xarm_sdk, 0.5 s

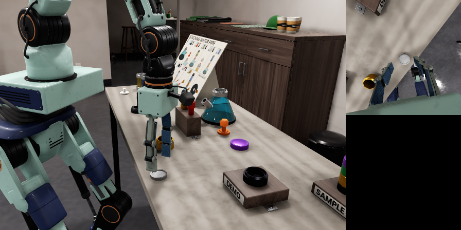R 425 -79 837, 0 0 -100, -2 -100 0, 70. Base. Camera 702 -670 1192, -35 87 -35, 92 38 1
arm.set_servo_cartesian([425.4, -79.1, 836.8, 179.8, 0.0, -1.2])
arm.set_gripper_position(431)
base.move(0.0, 0.0, 0.0)

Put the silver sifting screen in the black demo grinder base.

arm.set_servo_cartesian([423.9, -82.2, 826.0, 179.7, 0.0, -1.2])
arm.set_gripper_position(370)
base.move(-0.1, 0.0, 0.0)
